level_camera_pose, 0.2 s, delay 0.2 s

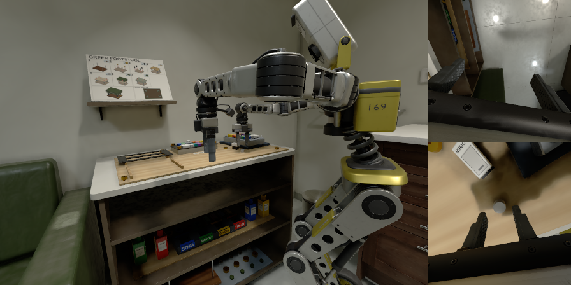R 158 216 1108, 0 100 0, 97 0 24, 42. L -23 149 623, 0 100 0, 18 0 -98, 110. Base. Camera 1075, -1 18 98, 100 4 0
R540554527500600500597500524042 L494537406500600500518500402110 B500500500

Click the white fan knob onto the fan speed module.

R540559527500600500597500524042
